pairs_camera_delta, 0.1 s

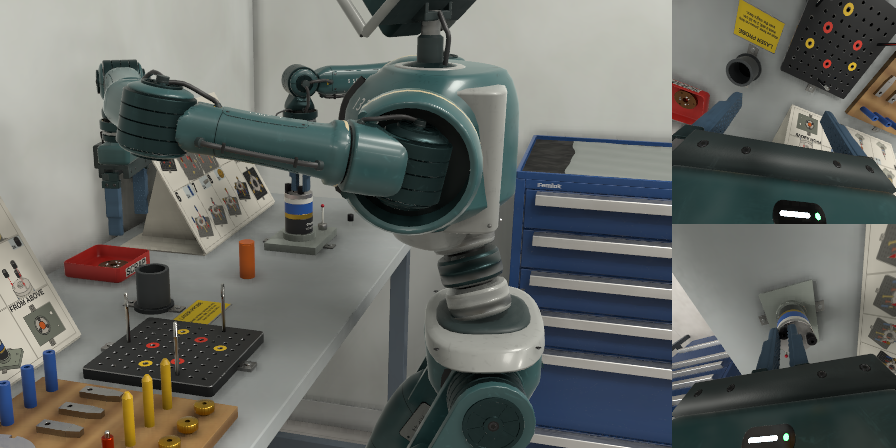R -71 -79 1824, 0 96 29, -95 -9 30, 12. L -320 -12 1396, -1 96 28, -10 28 -95, 110. Base. Camera 570, 1 -96 -28

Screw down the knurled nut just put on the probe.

R: position x=+0 y=+0 z=+0 rotation rx=+0.0 ry=+27.2 rz=+8.5 grip=-12 | L: position x=+0 y=+0 z=+0
